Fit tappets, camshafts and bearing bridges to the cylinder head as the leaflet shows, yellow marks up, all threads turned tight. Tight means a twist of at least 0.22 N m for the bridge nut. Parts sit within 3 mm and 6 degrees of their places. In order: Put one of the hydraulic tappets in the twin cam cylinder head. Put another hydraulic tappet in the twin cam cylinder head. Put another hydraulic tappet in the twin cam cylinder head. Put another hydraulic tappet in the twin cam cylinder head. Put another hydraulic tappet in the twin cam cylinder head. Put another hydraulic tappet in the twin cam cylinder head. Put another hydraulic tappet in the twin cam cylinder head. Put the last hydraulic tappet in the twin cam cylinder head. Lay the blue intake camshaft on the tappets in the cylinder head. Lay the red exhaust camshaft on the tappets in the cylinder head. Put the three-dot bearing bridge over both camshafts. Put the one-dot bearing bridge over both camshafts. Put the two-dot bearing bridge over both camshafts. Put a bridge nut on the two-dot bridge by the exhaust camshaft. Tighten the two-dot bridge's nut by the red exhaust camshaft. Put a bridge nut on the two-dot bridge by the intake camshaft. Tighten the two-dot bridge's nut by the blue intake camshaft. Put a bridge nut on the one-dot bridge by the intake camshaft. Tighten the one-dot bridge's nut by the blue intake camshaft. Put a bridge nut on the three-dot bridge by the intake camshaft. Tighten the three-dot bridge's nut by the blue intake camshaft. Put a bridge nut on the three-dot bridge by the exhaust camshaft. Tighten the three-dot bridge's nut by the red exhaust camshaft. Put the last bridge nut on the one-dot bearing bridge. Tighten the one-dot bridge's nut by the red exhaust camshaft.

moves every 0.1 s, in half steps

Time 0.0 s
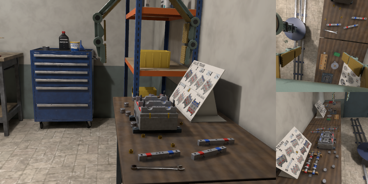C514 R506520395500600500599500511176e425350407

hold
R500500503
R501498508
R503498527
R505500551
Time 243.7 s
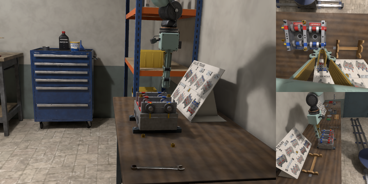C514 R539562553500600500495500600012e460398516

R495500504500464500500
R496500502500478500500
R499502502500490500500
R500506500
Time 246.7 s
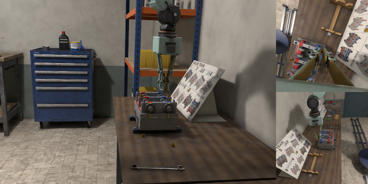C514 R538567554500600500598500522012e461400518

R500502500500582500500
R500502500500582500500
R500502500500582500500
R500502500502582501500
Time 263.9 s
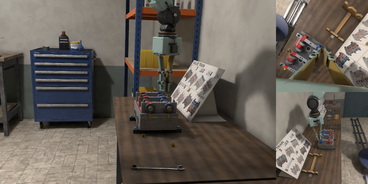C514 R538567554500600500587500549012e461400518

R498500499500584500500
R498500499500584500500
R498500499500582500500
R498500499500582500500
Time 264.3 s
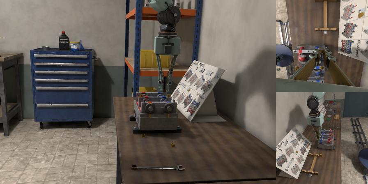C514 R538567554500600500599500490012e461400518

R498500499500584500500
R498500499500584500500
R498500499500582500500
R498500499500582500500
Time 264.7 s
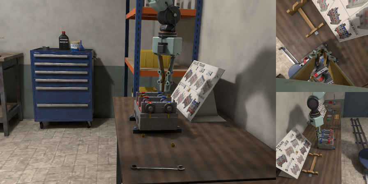C514 R538567554500600500575500434012e461400518

R498500499500584500500
R498500499500584500500
R498500499500584500500
R498500499502584501500
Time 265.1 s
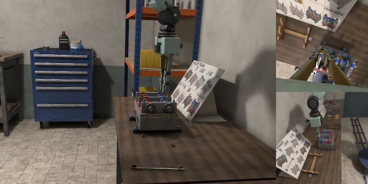C514 R538567554501600500522500403012e461400518

R498500499502584501500
R497500500499582502500
R497500500499582502500
R497500500500584500500
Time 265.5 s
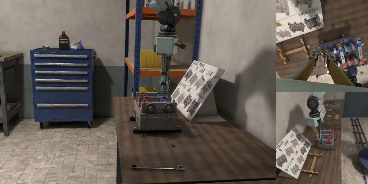C514 R538567554500600500462500408012e461400518

R497500500502584501500
R497500500502582501500
R497500500502582501500
R497500500500584500500
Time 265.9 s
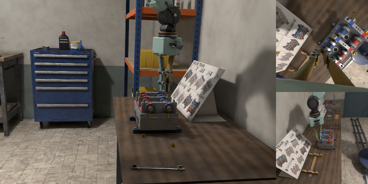C514 R538567553500600500415500447012e461400517

R499500502500584500500
R499500502500584500500
R499500502502584501500
R499500502502584501500
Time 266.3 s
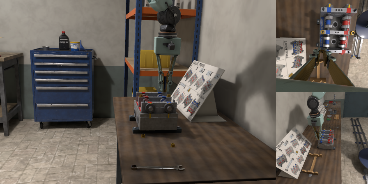C514 R538567553500600500400500506012e461400518

R499500502500584500500
R499500502500584500500
R499500502500582500500
R500500500502582501500
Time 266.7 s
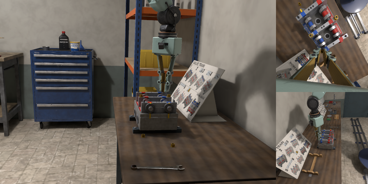C514 R538567554500600499422501563012e461400518

R499500502502570501500
R500500500500540500500
hold
hold
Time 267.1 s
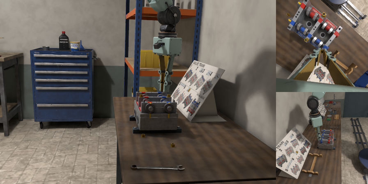C514 R538567554500600500440500580012e461401518

R500500500500500500510
R500500500500500500508
hold
hold
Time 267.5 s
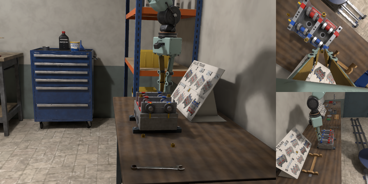C514 R538567554500600500440500580023e461401518

R500500500500498500500
R500500500500472500500
R500500500500438500500
R500500500500420500500
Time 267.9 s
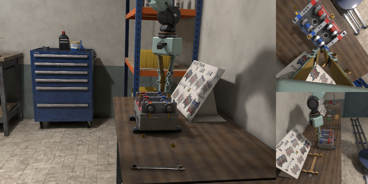C514 R538567554500600500420500560020e461401518

R500500500500416500500
R500500500500416500500
R500500500500416500500
R500500500500416500500
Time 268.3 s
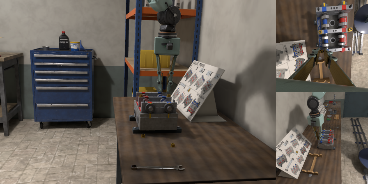C514 R538567554500600500400500501020e461400518

R500500500500418500500
R500500500500418500500
R500500500500416500500
R500500500500416500500
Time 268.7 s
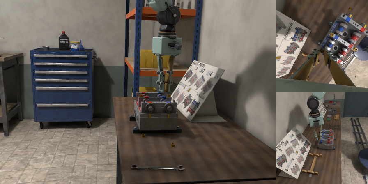C514 R538567554500600500418500443020e461400518

R500500500500416500500
R500500500500418500500
R500500500500418500500
R500500500500416500500
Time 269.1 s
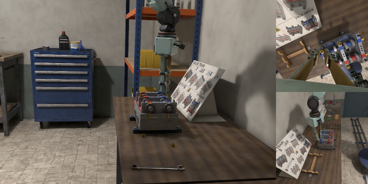C514 R538567554501600500465500406020e461400518

R500500500500416500500
R500500500500416500500
R500500500499418502500
R500500500500418500500
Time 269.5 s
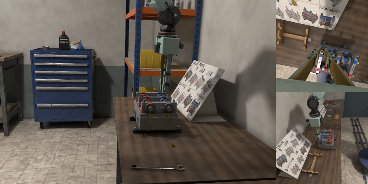C514 R538567554500600500519500402020e461400518

R502500501500416500500
R500498500500416500500
R500500500500416500500
R500500500500416500500
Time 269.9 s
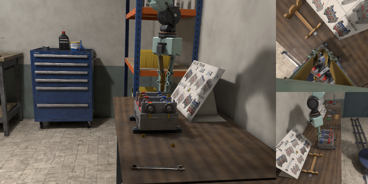C514 R538567554500600500578500437020e462400518

R500500500500418500500
R500500500500418500500
R500500500500416500500
R500500500500416500500
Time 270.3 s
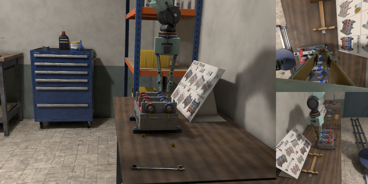C514 R538567554500600500599500486020e462401518

R500500500500418500500
R500500500500418500500
R500500500500416500500
R500500500500416500500
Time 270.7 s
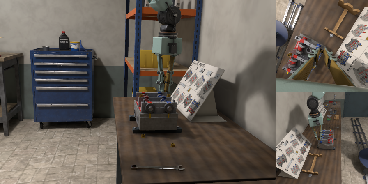C514 R538567554500600500585500553020e462401518

R500500500500416500500
R500500500501416498500
R500500500500422500500
R500500500500452500500
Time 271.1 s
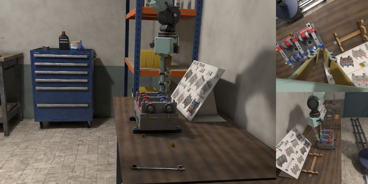C514 R538567554500600500542500591020e461400518

hold
R500500500500498500500
R500498500500500500480
R500500500
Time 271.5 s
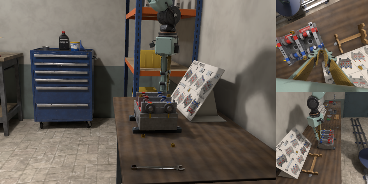C514 R538567554500600500539500592014e461400518

hold
hold
R500500500500506500500
R500500500500534500500
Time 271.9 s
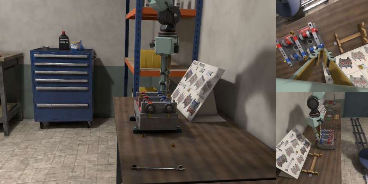C514 R538567554500600500543500590012e461400518

R500500500500566500500
R500500500500582500500
R500500500500584500500
R500500500500582500500
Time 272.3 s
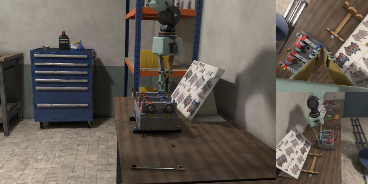C514 R538567554500600500586500551012e461400518

R500500500500584500500
R498500499500584500500
R498500499500584500500
R498500499500584500500
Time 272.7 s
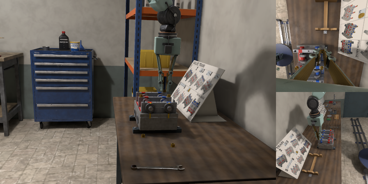C514 R538567554500600500600500491012e461400518

R498500499500582500500
R498500499500582500500
R498500499500584500500
R498500499500584500500
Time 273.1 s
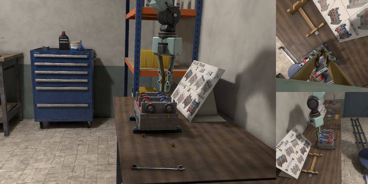C514 R538567554500600500576500435012e461400518

R498500499500584500500
R498500499500584500500
R498500499500582500500
R498500499500582500500
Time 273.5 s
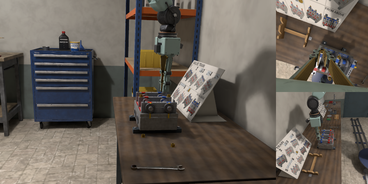C514 R538567554501600500531500405012e461400518

R498500499502584501500
R497500500502584501500
R497500500500582500500
R497500500499582502500
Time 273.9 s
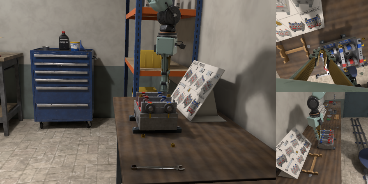C514 R538567554501600500464500407012e461400518

R497500500502584501500
R497500500502584501500
R497500500500584500500
R497500500499584502500
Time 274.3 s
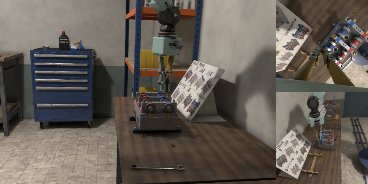C514 R538568554501600500416500446012e461400518

R499500502502584501500
R499500502502582501500
R499500502500582500500
R499500502500584500500
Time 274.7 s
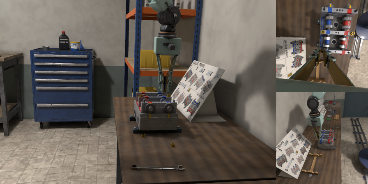C514 R538568553500600500400500497012e461401518

R499500502500584500500
R499500502502584501500
R499500502502582501500
R500500500500584500500
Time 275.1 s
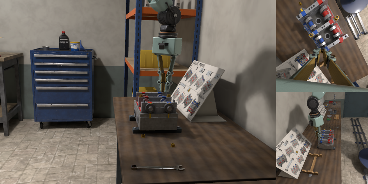C514 R538568554500600500421500562012e462401518

R500500500500574500500
R499500502500542500500
hold
hold
R500500500500500500510
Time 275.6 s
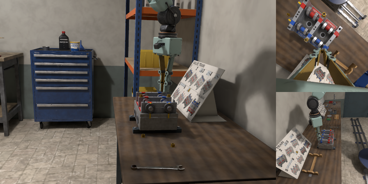C514 R538568554500600500440500580012e462401518

R500500500500500500508
hold
hold
hold
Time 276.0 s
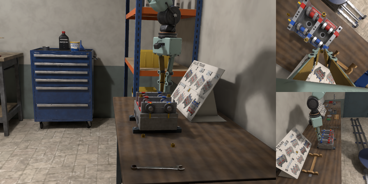C514 R538568554500600500440500580021e462401518

R500500500500476500500
R500500500500442500500
R500500500500420500500
R500500500500416500500
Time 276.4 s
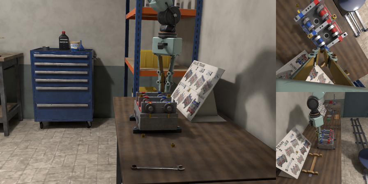C514 R538568554500600500416500555020e461401518

R500500500502416501500
R500500500502416501500
R500500500500416500500
R500500500500416500500
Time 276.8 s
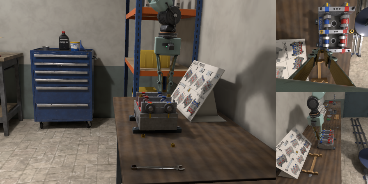C514 R538568554500600500400500495020e462401518

R500500500500416500500
R501500498500418500500
R500500500500418500500
R500500500500416500500
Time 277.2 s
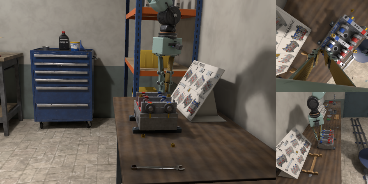C514 R538568554500600500417500445020e462401518

R500500500500416500500
R500500500500416500500
R500500500500418500500
R500500500500416500500
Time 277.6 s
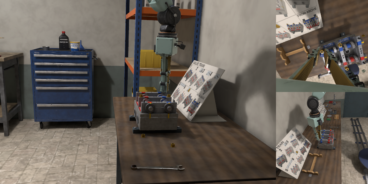C514 R538568554500600500472500404020e462401518

R500500500500416500500
R500500500500418500500
R500500500500418500500
R500500500500416500500
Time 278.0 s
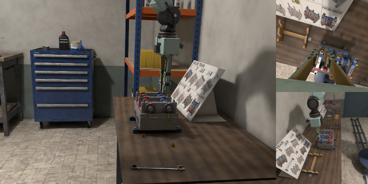C514 R538568554500600500533500405020e461401518

R500500500500416500500
R500500500500416500500
R500500500500416500500
R500500500500416500500
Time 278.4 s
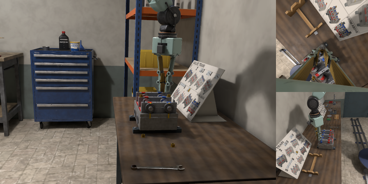C514 R538568554500600500582500443020e461400518

R500500500500418500500
R500500500500418500500
R500500500500418500500
R500500500500440500500
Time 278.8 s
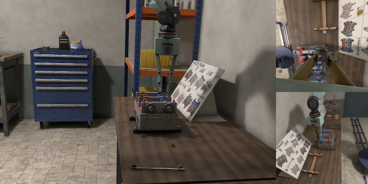C514 R538568554500600500600500500020e461401518

R500500500500474500500
hold
R502500501500502500480
hold
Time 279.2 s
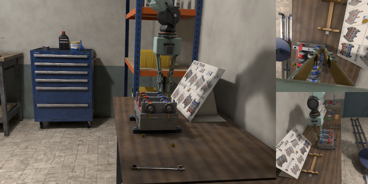C514 R538568554500600500599500512020e462401518

R500500500500500500500
hold
hold
R498500499500524500500
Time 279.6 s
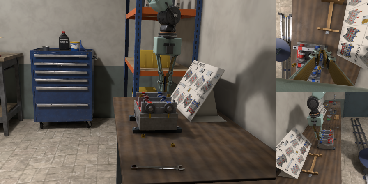C514 R538568554500600500599500512012e462401518

R498500499500558500500
R498500499500576500500
R498500499500582500500
R498500499500582500500
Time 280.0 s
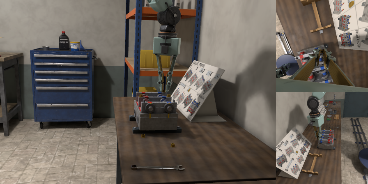C514 R538568554500600500593500464012e461401518

R498500499500582500500
R498500499500582500500
R498500499500582500500
R498500499502584501500
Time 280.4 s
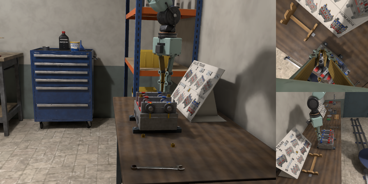C514 R538568554501600500556500417012e461401518

R498500499502584501500
R498500499500582500500
R498500499499582502500
R498500499499582502500
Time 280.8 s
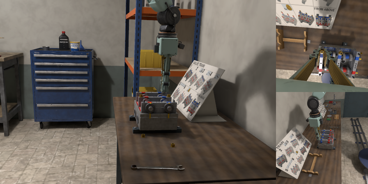C514 R538568554501600500499500400012e461401518

R498500499502582501500
R498500499500582500500
R498500499500584500500
R499500502500582500500
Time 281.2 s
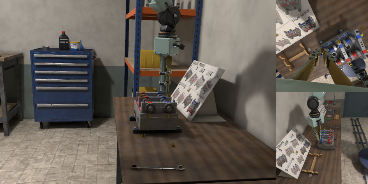C514 R538568554500600500442500419012e461401518

R498500499500582500500
R500500500500582500500
R500502500502568501500
R500506500502550501500
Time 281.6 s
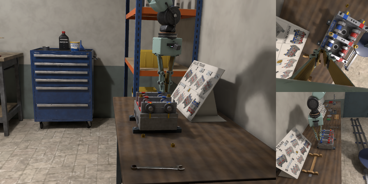C514 R538568554500600500407500463012e462401518

R500510500500538500500
R500514500500536500500
R500518500500538500500
R500522500500538500500
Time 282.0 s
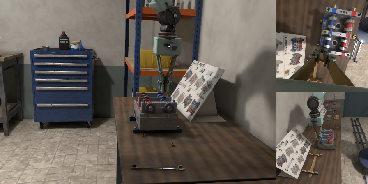C514 R538568554500600500400500491012e462401518

R499524502500538500500
R500522500500538500500
R500520500500538500500
R500520500500538500500
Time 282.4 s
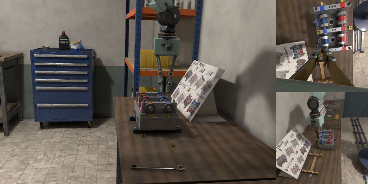C514 R538568554501600500401501515012e462401518

R500520500499540502500
R500520500502540501500
R500520500500542500500
R498520499500542500500
